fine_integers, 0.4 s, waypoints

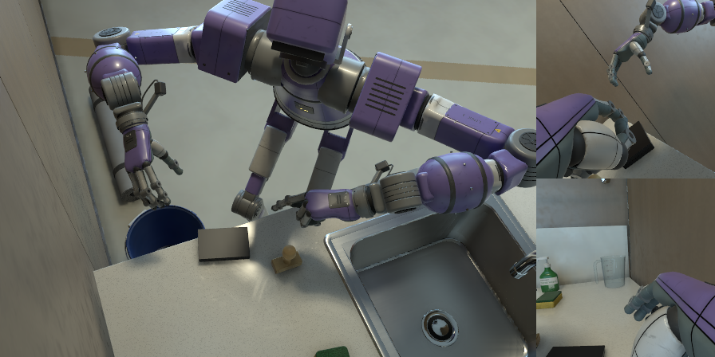R 459 -156 117, 9 70 -71, 93 20 32, 89, tips 15 -5 124, 21 99 125, 4 98 125, -12 100 122. L 399 121 85, 15 -34 -93, -38 85 -37, 0, tips 33 -78 95, 29 -110 121, 5 -40 64, -10 -38 58. Camera 955 194 1078, -52 -15 -84, -39 92 8
45879,-15601,11713,-15112,-21369,-9553,8885,1488,-535,12404,2103,9872,12516,403,9828,12528,-1246,9958,12167,39944,12072,8541,-6294,29441,-5688,0,3319,-7831,9474,2887,-10955,12106,549,-4049,6353,-1010,-3792,5833

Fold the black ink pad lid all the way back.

47261,-2711,7711,-14126,-24188,-3959,8876,1507,-520,12381,2099,9877,12513,400,9814,12528,-1250,9976,12171,39948,12082,8564,-6292,29444,-5698,0,3318,-7846,9453,2889,-10937,12112,548,-3995,6393,-1020,-3756,5813
